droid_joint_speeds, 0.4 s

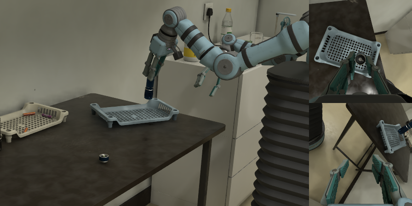R joints 45 5 56 48 -96 47, 520 -90 801, 7 69 -72, 65 51 55, 60. L joints 53 8 76 17 -105 -8, 585 222 906, 41 -17 -90, -21 -97 9, 27. Torso joints 268. Camera -329 1736 1314, 49 -82 -28, -85 -52 6

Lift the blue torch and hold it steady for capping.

[-0.04, -0.03, -0.09, 0.42, 0.32, 0.42, 0.50, 0.15, -0.40, -0.31, -0.08, 0.21, -0.42, 0.85, 0.000]
